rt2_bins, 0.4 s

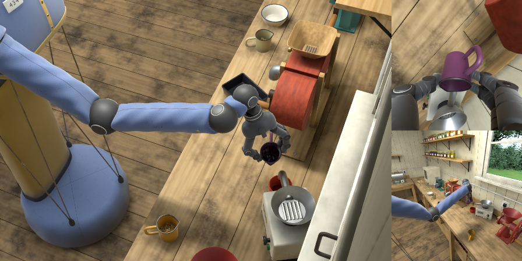R 1025 -26 1071, 34 4 -94, 70 65 28, 59, tips 0 -44 176, 15 37 178, -15 38 178. Camera 1281 -1047 2586, -27 53 -80, 92 40 -5

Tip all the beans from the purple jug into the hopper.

0 168 104 155 151 133 50 181 128 128 128 128 128 128 128 128 128
